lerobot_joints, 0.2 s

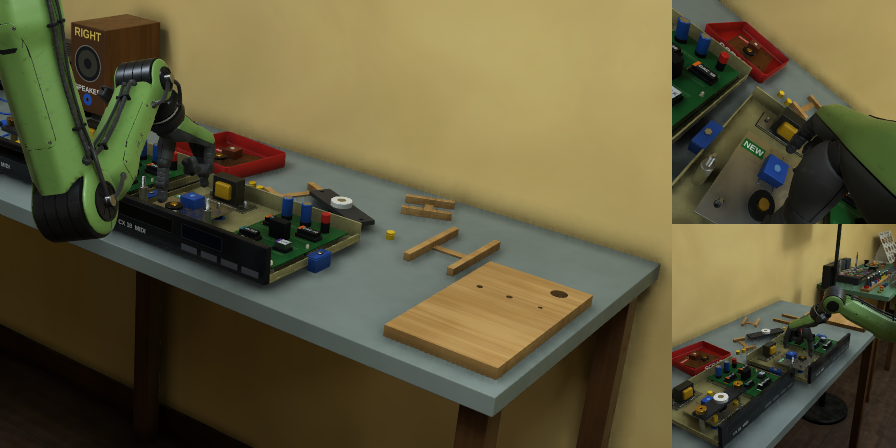R joints -4 16 122 -82 25, 446 -256 58, 1 -3 -100, 95 -32 2, 56, tips 15 -2 125, 15 96 126, 6 43 74, -10 40 66. Torso joints 749. Base. Camera -1126 -934 682, 90 24 -37, 29 -95 8
{"j1.pos": -4.3, "j2.pos": 16.4, "j3.pos": 121.5, "j4.pos": -82.2, "j5.pos": 24.8, "grip.pos": 59, "thumb_x.pos": 15.1, "thumb_y.pos": -1.9, "thumb_z.pos": 124.6, "index_x.pos": 14.6, "index_y.pos": 95.8, "index_z.pos": 125.6, "middle_x.pos": 6.2, "middle_y.pos": 43.5, "middle_z.pos": 73.7, "ring_x.pos": -10.0, "ring_y.pos": 40.2, "ring_z.pos": 65.7, "t1.pos": 749.5, "forward.pos": 0.0, "left.pos": 0.0, "turn_left.pos": 0.0}

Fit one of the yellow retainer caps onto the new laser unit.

{"j1.pos": -3.8, "j2.pos": 16.8, "j3.pos": 123.1, "j4.pos": -83.8, "j5.pos": 24.7, "grip.pos": 59, "thumb_x.pos": 15.2, "thumb_y.pos": -1.8, "thumb_z.pos": 124.6, "index_x.pos": 14.7, "index_y.pos": 96.0, "index_z.pos": 125.6, "middle_x.pos": 6.2, "middle_y.pos": 43.4, "middle_z.pos": 74.1, "ring_x.pos": -10.0, "ring_y.pos": 40.5, "ring_z.pos": 65.2, "t1.pos": 749.4, "forward.pos": 0.1, "left.pos": 0.0, "turn_left.pos": 0.0}
